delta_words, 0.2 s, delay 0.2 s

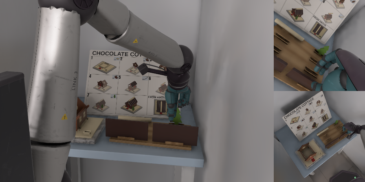R 121 320 816, 0 100 1, 18 -1 98, 22, tips 15 28 125, 24 66 126, 7 65 126, -10 41 66, -21 39 60. Base. Camera 430, 1 28 96, 100 -2 0

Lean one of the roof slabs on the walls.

R right 16 down 8 near 4 tipaway 0 open 1t500499500i500500500m500500500l500500500
